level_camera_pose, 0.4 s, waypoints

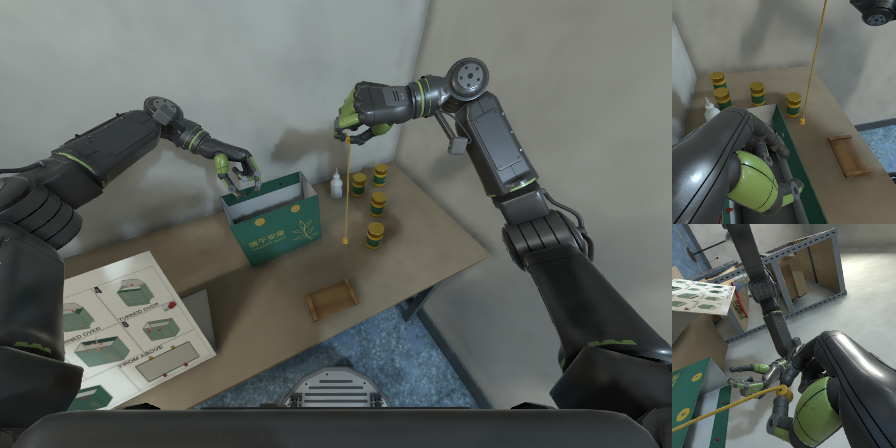R 10 232 411, -67 70 25, -71 -52 -47, 5, tips 17 30 106, 19 55 108, 7 45 66, -10 42 59, -22 40 53. L -216 368 414, 29 79 -55, -88 -1 -47, 14, tips 15 -26 124, 16 -67 125, 6 -44 74, -10 -40 66, -22 -39 60. Base. Head 0 50. Camera 1412, 0 77 64, 100 0 0
R503558353433570525429448453005t500500500i500500500m500500500r500500500l500500500 L446592354529579445412499453014t500500500i500500500m500500500r500500500l500500500 B500500500 E500500

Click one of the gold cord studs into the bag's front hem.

R502574352432569524429447453002t500501499i500497499m500500499l501501500 L446596353529579445412499453014m500500499
